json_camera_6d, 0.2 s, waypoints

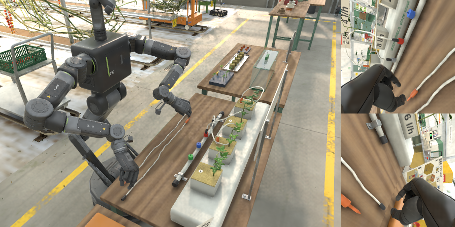R -188 300 1080, -25 97 7, 87 26 -41, 10, tips 15 29 124, 15 65 125, 6 44 74, -10 40 66, -21 39 60. L 88 9 1506, 28 42 86, -88 -25 40, 10, tips 15 -29 124, 15 -65 125, 6 -44 74, -10 -40 66, -21 -39 60. Base. Camera 917, -1 -83 -56
{"right": {"position": [-0.188, 0.300, 1.080], "rotation": [0.415, 0.040, 0.909, 0.874, 0.259, -0.411], "gripper": 0.010, "thumb": [0.015, 0.029, 0.124], "index": [0.015, 0.065, 0.125], "middle": [0.006, 0.044, 0.074], "ring": [-0.010, 0.040, 0.066], "little": [-0.021, 0.039, 0.060]}, "left": {"position": [0.088, 0.009, 1.506], "rotation": [-0.386, 0.872, -0.301, -0.880, -0.250, 0.405], "gripper": 0.010, "thumb": [0.015, -0.029, 0.124], "index": [0.015, -0.065, 0.125], "middle": [0.006, -0.044, 0.074], "ring": [-0.010, -0.040, 0.066], "little": [-0.021, -0.039, 0.060]}, "base": [0.000, 0.000, 0.000]}

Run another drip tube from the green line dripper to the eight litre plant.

{"right": {"position": [-0.188, 0.322, 1.091], "rotation": [0.360, 0.209, 0.909, 0.879, 0.252, -0.406], "gripper": 0.010, "thumb": [0.015, 0.029, 0.124], "index": [0.014, 0.065, 0.125], "middle": [0.006, 0.044, 0.074], "ring": [-0.010, 0.040, 0.067], "little": [-0.021, 0.039, 0.059]}, "left": {"position": [0.089, 0.030, 1.520], "rotation": [-0.333, 0.932, -0.140, -0.879, -0.254, 0.403], "gripper": 0.010, "thumb": [0.015, -0.029, 0.123], "index": [0.015, -0.065, 0.125], "middle": [0.006, -0.044, 0.074], "ring": [-0.010, -0.040, 0.066], "little": [-0.021, -0.039, 0.059]}, "base": [0.000, 0.000, 0.000]}
